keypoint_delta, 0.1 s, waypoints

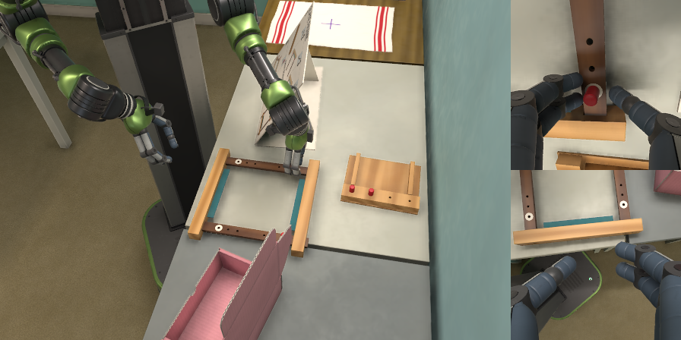R -269 819 773, 46 87 -20, -26 -8 -96, 40, tips 0 -29 145, 12 28 147, -12 28 146. L 52 979 845, -2 99 -11, 37 11 92, 26, tips 0 22 146, 12 -22 147, -12 -20 147. Base. Camera 1008, -5 76 65, 100 6 0

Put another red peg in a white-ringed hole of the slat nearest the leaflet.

R500500500500500495502501504t500500500m500500500 L500500500497499497501501506t500498500i500503500m500500500 B500500501
